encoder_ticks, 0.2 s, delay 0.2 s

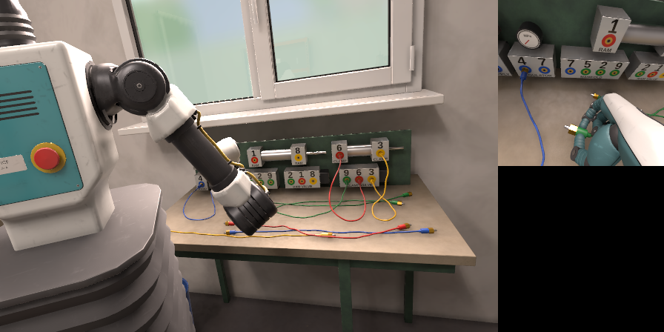R joints -5 30 116 15 -77 76, 428 -353 72, 19 40 -90, 58 -78 -22, 1, tips 18 34 106, 19 56 107, 7 45 63, -11 43 56, -22 42 51. Torso joints 335. Base. Camera -577 -251 478, 94 -18 -29, -23 -96 -14
1989,2392,3367,2222,1172,2918,1,18,34,106,19,56,107,7,45,63,-11,43,56,-22,42,51,335,0,0,2048

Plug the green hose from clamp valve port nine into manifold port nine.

2082,2410,3245,2181,1070,3187,0,22,60,87,24,32,88,7,45,63,-11,43,56,-21,41,51,335,0,0,2048
